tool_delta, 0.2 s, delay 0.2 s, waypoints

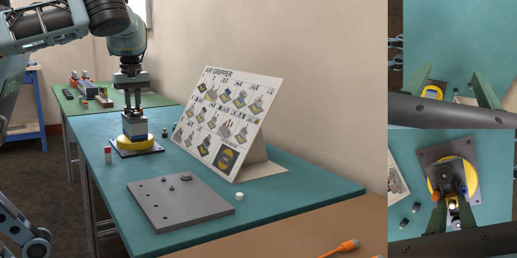R -205 245 1098, 0 100 1, -90 1 -43, 19. L -304 76 1415, 1 100 0, 90 0 43, 68. Base. Camera 381, 0 28 96, 100 1 0

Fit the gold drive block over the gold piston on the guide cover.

R500500502500500500514 L500500500500500500500 B500500500
